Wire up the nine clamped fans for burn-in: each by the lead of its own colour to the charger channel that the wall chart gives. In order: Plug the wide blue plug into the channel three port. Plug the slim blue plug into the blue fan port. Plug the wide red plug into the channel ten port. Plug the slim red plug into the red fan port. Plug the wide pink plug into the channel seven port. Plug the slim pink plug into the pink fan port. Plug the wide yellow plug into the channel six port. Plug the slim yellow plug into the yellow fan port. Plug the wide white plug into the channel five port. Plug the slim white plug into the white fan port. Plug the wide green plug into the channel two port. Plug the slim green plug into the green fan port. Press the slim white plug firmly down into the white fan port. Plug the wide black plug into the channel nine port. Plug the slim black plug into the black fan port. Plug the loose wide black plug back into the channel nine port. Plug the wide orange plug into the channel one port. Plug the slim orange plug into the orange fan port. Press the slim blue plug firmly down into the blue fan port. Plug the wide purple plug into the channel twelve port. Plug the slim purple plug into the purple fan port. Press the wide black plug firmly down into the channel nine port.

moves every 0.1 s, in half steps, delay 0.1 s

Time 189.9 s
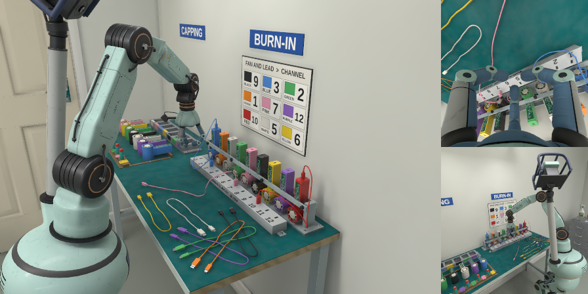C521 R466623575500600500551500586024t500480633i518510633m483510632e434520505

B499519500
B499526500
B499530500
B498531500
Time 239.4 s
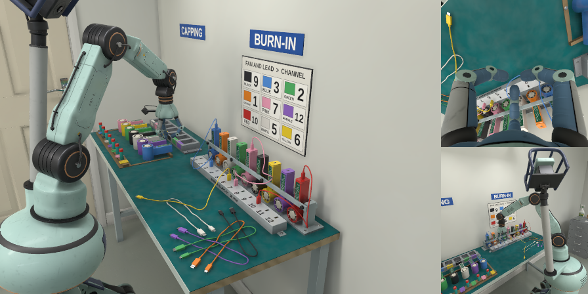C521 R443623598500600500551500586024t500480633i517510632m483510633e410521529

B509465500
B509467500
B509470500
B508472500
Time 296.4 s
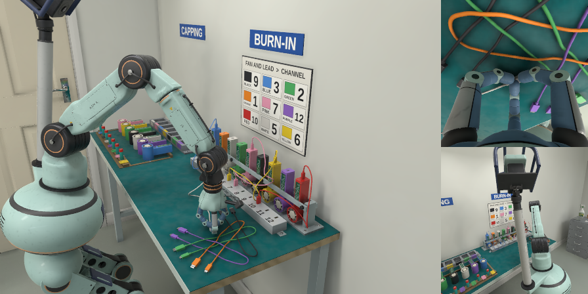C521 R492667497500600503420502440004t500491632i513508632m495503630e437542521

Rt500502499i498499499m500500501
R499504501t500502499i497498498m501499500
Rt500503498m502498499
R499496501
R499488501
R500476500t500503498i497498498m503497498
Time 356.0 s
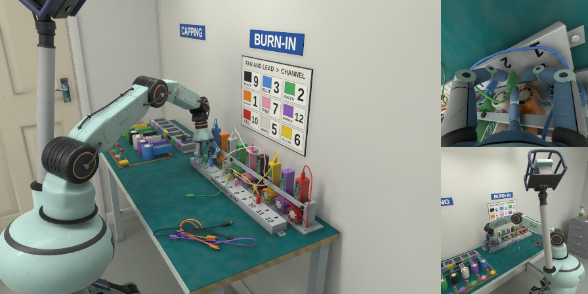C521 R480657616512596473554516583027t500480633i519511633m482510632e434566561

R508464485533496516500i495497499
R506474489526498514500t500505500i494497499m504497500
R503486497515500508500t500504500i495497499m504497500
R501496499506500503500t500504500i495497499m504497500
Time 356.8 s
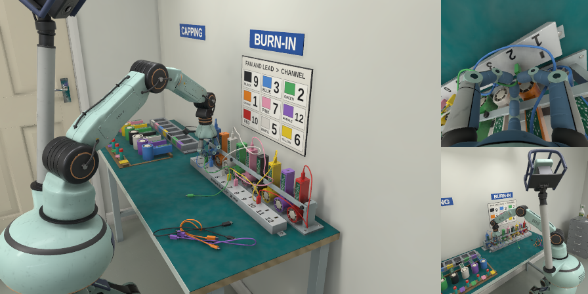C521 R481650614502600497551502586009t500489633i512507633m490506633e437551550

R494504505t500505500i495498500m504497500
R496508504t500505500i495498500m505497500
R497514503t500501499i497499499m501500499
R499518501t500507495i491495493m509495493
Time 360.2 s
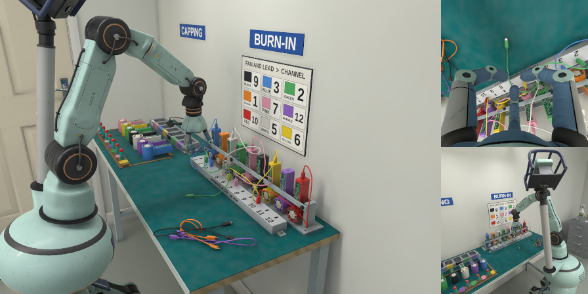C521 R474624557500600501551499586024t500480632i517510633m483510633e418514509

R505498473
hold
hold
R500500500500500500500
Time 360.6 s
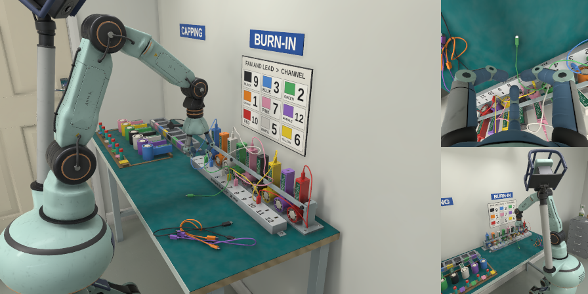C521 R475623550500600500551500586024t500480632i517510633m483510633e417513507

hold
hold
B500501500
B503505499
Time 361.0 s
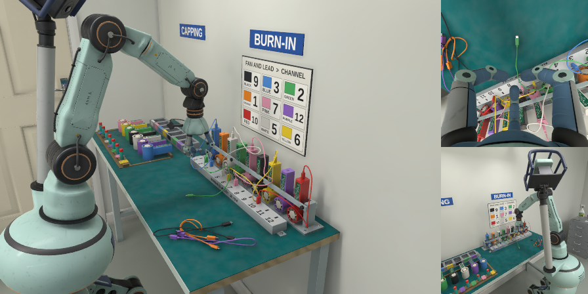C521 R475623550500600500551500586024t500480632i517510633m483510633e417513506

B507512498
B511518498
B511517498
B507511498
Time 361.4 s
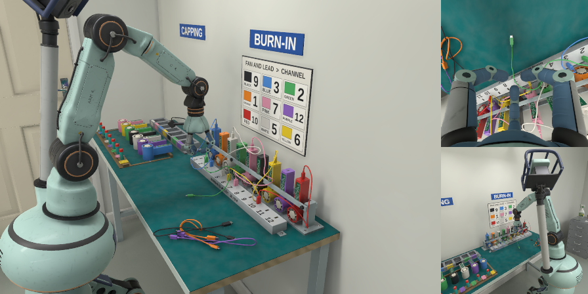C521 R475623557500600500551500586024t500480632i517510633m483510633e417513511

hold
hold
hold
hold
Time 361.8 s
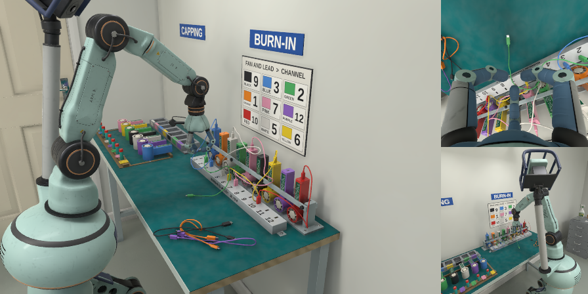C521 R476623558500600500551500586024t500480632i517510633m483510633e417513515

hold
hold
R499502499500498500500
R496514498500490500500
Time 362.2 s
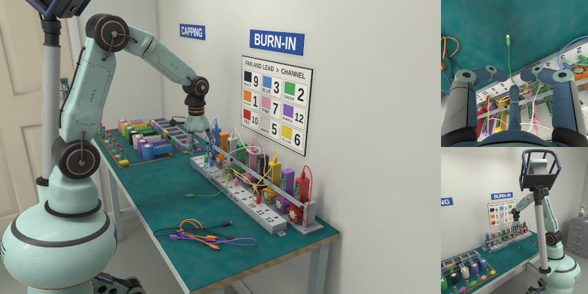C521 R476623558500600500551500586024t500480632i517510633m483510633e417513515

R492528497500480500500
R487538495500466500500
R487542495500454497500
R487546495500446497500
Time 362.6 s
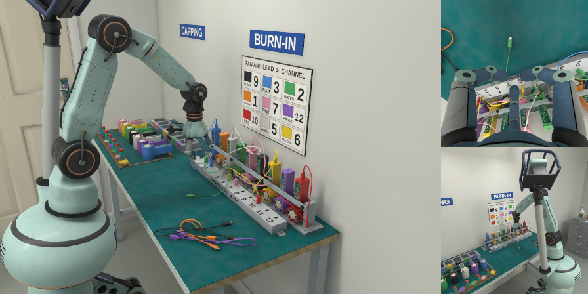C521 R474629557500600500533500594024t500480632i517510633m483510633e418514516

R487546495499444499500
R490546495499442499500
R490546495499440499500
R490548495499438499500
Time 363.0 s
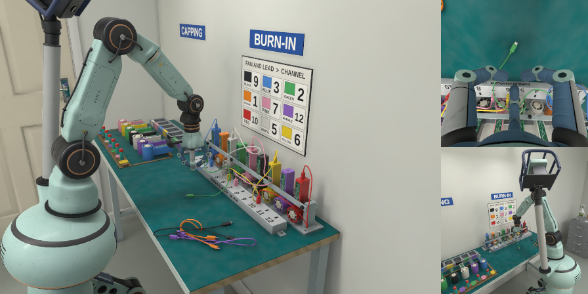C521 R472640556502600500491500600024t500480632i517510633m482510633e421516518

R490552495500440497500
R492552497500450497500
R496552498499460499500
R497548500499478499500
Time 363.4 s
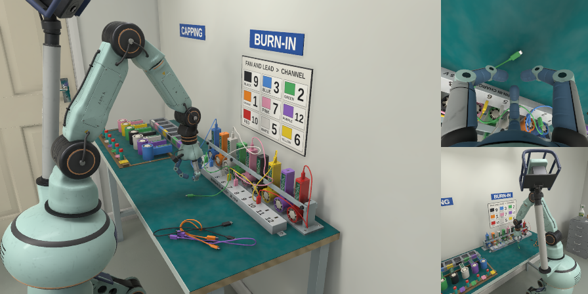C521 R470651556503600500452501588024t500480632i517510633m482510633e426519522

R499538499500494500500
R499522499
R500508500
hold
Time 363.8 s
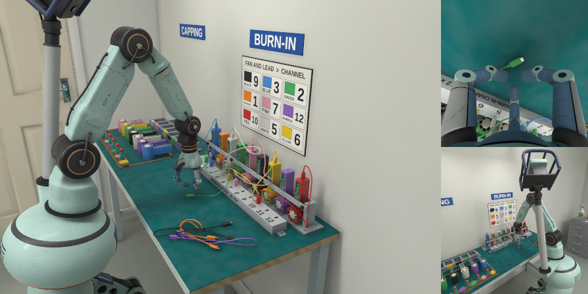C521 R469658555503600500446502584024t500480632i517510633m482510633e430522526

hold
R495520491
R489540483500502500500
R491540487
R496528496
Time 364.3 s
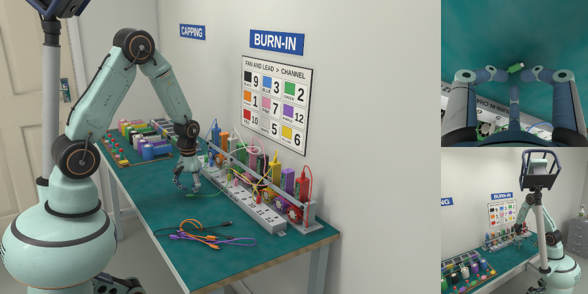C521 R468662554503600500447502585024t500480632i517510633m482510633e433524527

R499518499
R500512500
R500508500
R500506500
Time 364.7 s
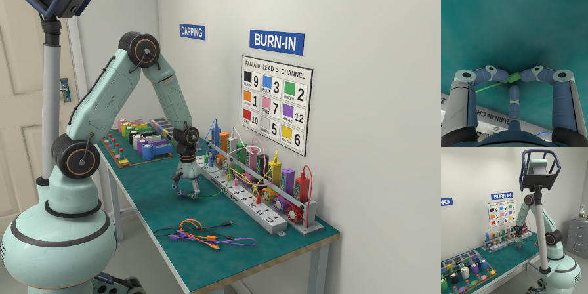C521 R468667553503600500447502585024t500480632i517510632m482510633e435527529

hold
hold
hold
hold
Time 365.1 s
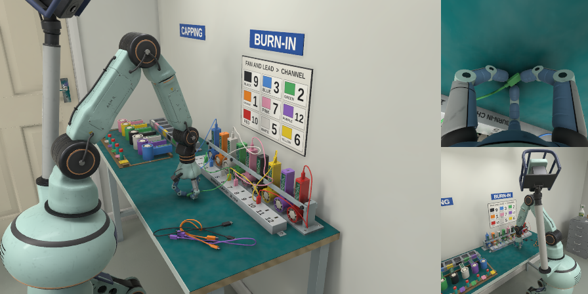C521 R468667553503600500447502585024t500480632i517510632m482510633e436527529

Ri500500502
Rt500505500i501501501m504498500
R503504500
Rt500504500m504498500
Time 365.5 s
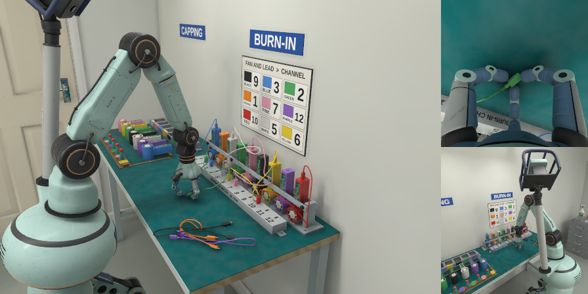C521 R468667553503600500447502585024t500480632i517510632m483510633e436527529

Rt500499500m504497500
R501504501i501500501m504497500
Rm504497500
Rt500502499i499499500m501500498
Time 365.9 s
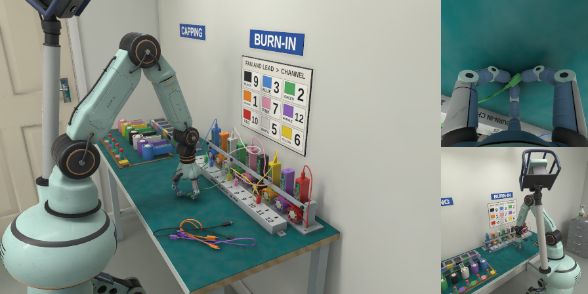C521 R468667553503600500447502585019t500483632i518511631m488507633e436527529

Rt500505498i496498499m503499497
R501500499i494497498m504498496
R501494499t500504498
R501484501m505497497
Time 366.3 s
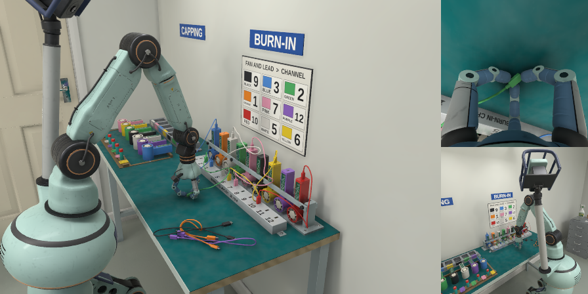C521 R468667553503600500447502585017t500485632i517510631m489507632e436527529

R500474500m504497497
R500466500t500502499i498499499m503497498
R500466500
R500470500m502497498
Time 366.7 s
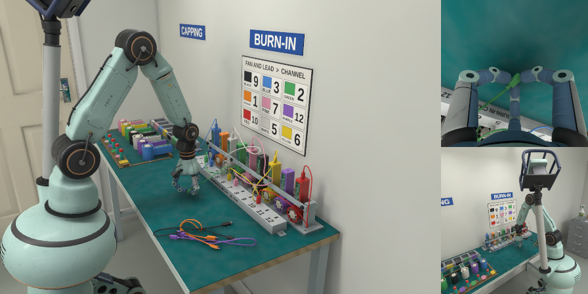C521 R468662553503600500447502585015t500485632i516509631m489507632e433524527

R500484500
hold
hold
hold
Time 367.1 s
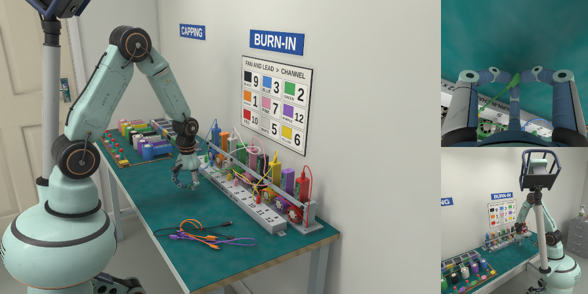C521 R468658553503600500447502585016t500485632i516509632m489507632e430522525

R500480500499504499500i497498498m503497498
R500456500497510497500
R499432501497516494500
R500412503496524493500m503496498
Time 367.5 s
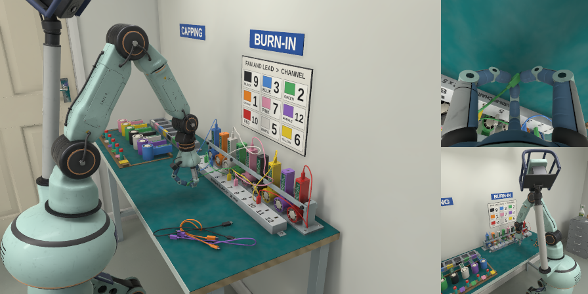C521 R468654553504600499450503587015t500485632i516509631m489507632e427519523

R500396506495532491500t500503498i496498497m504496497
R498384510495540488500i495497497
R501382518493546487500t500504498m505496496
R509390530494548484500i495497497m506495496
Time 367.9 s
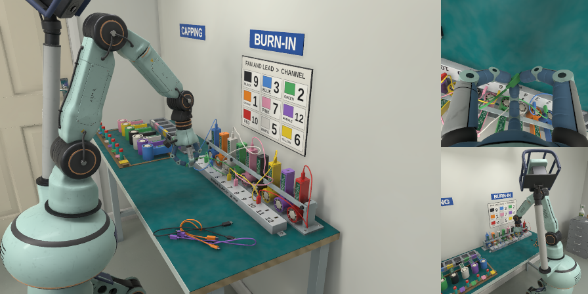C521 R468635554510599495468508594015t500485632i516509631m489506632e413512514

R539418548494550481500i495497496
R571448562495550480500
R592478568498548480500
R600494568499548479500
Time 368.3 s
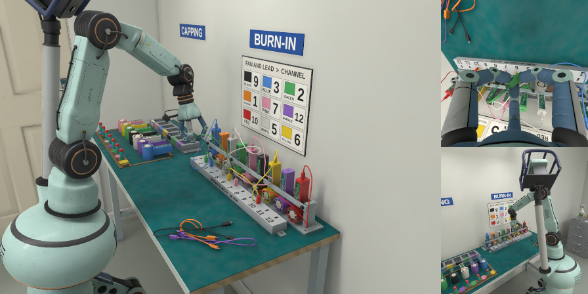C521 R476613563520597485510513599015t500485632i516509631m489506632e412512515

R603500568501544477500
R603504565501538477500
R603510565502534479500
R601518562502528482500
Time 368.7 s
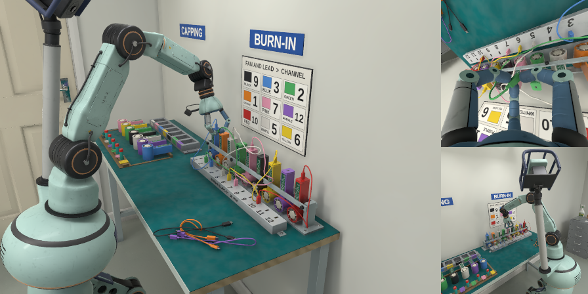C521 R498612577528593477543509590015t500485632i516509631m489506632e426522531

R586532552500516489500
R563544539500506494500
R541546524
R522542512t500506498i494497497m507496496
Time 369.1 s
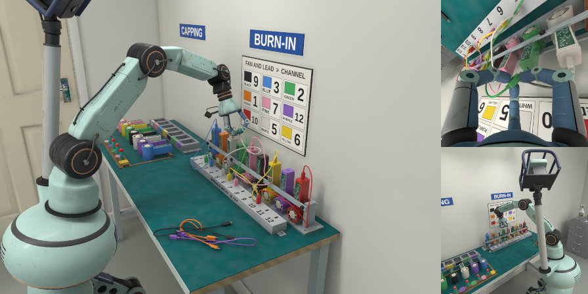C521 R516617588531591473556505582015t500485632i516509631m489506632e439538544

R510526505501498499500t500505498i495498498m506497496
Rt500504498i496498498m505497497
hold
hold
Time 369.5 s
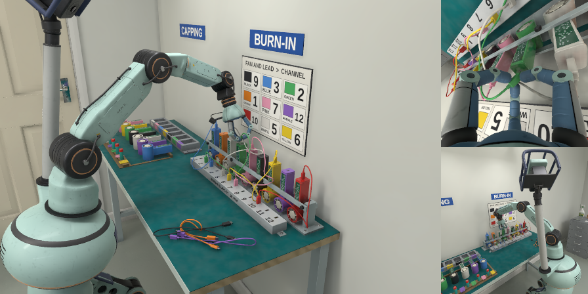C521 R519623589532591473556505583014t500485632i516509632m490507632e441542546

R508506500500498500500
R516510499499498501500
R514512498
R509510498
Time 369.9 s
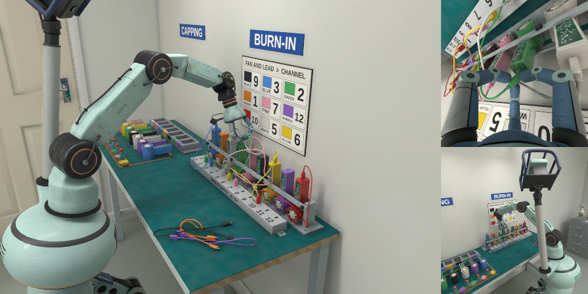C521 R520624589532591473555505583015t500485632i516509632m490507632e442543546

R502506496498500504500i496498498
R497504497495500510500
R499504501496500517500i496497498
R500502506498498521500t500504498i495497497m506496496
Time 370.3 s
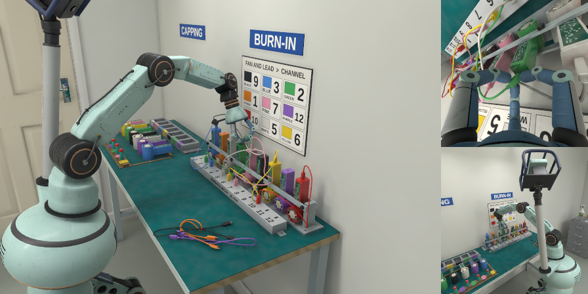C521 R521625589529591472555508583014t500485632i515509632m489507632e444545547

R500502508502498523500t500505498i495497497
R500500511505500523500m507496496
R500498508508500520500
R498500507512500516500m506494496
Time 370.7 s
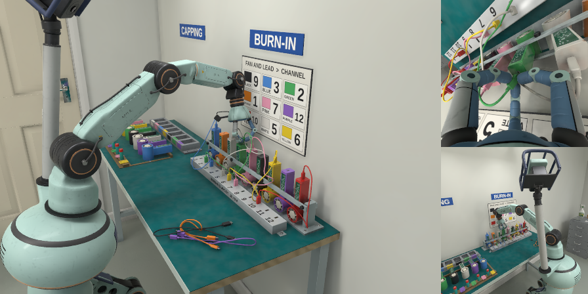C521 R520625590514595473552516584011t500486632i511506629m490508632e449552549

R497500508514500512500
R497498508511502509500
R498500504507502505500
hold
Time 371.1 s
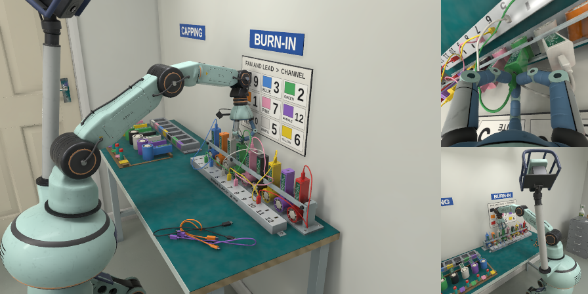C521 R520625592506598481551514585010t500486632i511505629m491508632e451554548

hold
R500502503t500506497i498499499m508493495
R500504503501498501500t500509495i494497497m511491492
R500504503501494501500i494497496m512491491
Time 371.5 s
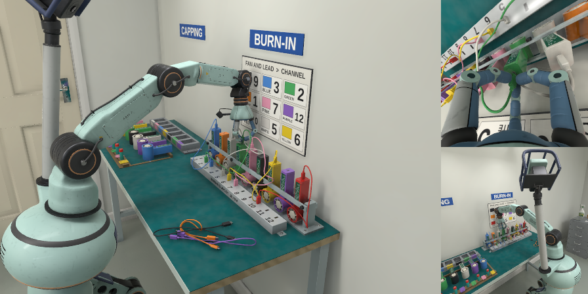C521 R520625592505598482551513585009t500486632i510505629m491508632e451554547

R500506503500492500500t500510495i495498497
R499506501500498500500t500510494m512490490
R496508501500504500500
R496508501500512500500
